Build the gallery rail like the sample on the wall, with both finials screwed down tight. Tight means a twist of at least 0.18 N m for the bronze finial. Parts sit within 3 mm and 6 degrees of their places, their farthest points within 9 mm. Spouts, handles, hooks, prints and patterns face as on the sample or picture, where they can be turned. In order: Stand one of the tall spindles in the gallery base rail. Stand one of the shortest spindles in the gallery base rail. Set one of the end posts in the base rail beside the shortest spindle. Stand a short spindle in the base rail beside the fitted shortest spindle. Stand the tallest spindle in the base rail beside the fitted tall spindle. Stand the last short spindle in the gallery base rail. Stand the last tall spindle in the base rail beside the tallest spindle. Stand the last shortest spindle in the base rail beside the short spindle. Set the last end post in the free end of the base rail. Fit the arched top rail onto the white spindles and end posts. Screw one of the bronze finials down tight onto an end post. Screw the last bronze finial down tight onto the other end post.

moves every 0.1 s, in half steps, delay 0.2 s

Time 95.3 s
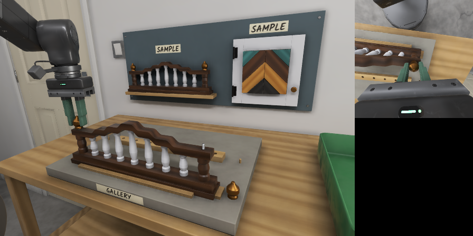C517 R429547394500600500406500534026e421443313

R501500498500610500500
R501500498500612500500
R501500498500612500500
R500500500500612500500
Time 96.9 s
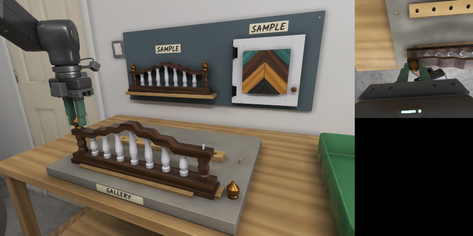C517 R429547393500600500585500448026e421444313

R500500500500610500500
R500500500500610500500
R498500499500612500500
R498500499500612500500
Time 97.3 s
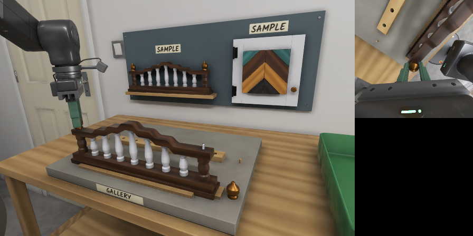C517 R429547393499600500519500402026e421444313

R500500500500612500500
R500500500500610500510
R500500500500610500507
R500500500500604500500
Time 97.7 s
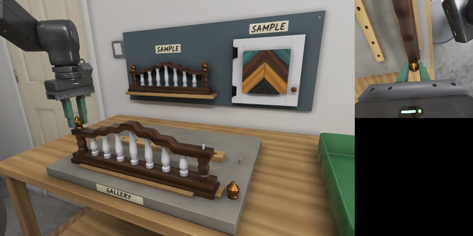C517 R429547394500600500439500421026e421443313

R501500498500566500500
hold
hold
R498500499500500500500
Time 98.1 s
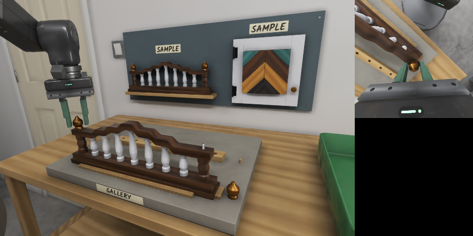C517 R429547394500600500405500469033e421443313

hold
hold
hold
R501500498500454500500
R501500498500406500500
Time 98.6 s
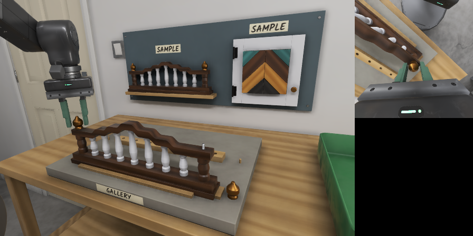C517 R429547394500600500405500469033e421443313

R500500500500390500500
R500500500500390500500
R501498498500388500500
R501498498500388500500
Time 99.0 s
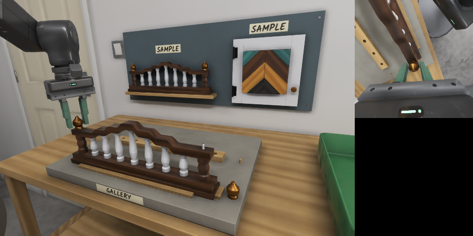C517 R429547393500600500435500424033e421443313

R500500500500388500500
R500500500500390500500
R501500498500390500500
R501498498500388500500
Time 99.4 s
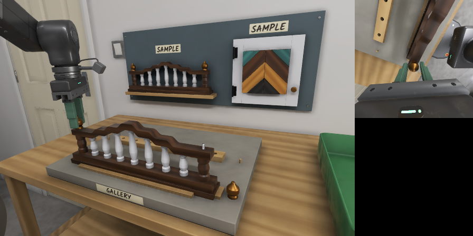C517 R429547393500600500513500401033e421444313

R500500500500388500500
R500500500500388500500
R500500500500390500500
R501498498500390500500
